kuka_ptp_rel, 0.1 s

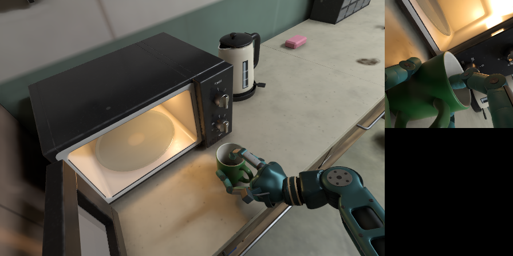R joints -7 -16 96 67 -75 -24, 372 231 27, 67 73 -14, 69 -53 50, 56, tips 0 -52 152, 7 4 142, -42 24 152. Torso joints 812. Camera 52 233 482, 67 19 -72, 15 -98 -13

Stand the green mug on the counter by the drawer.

GRIP(58.6)
SET_thumb({thumb_x 0.0, thumb_y -1.5, thumb_z 0.1})
SET_index({index_x 2.4, index_y 0.7, index_z 1.2})
SET_middle({middle_x -1.1, middle_y 0.8, middle_z -0.2})
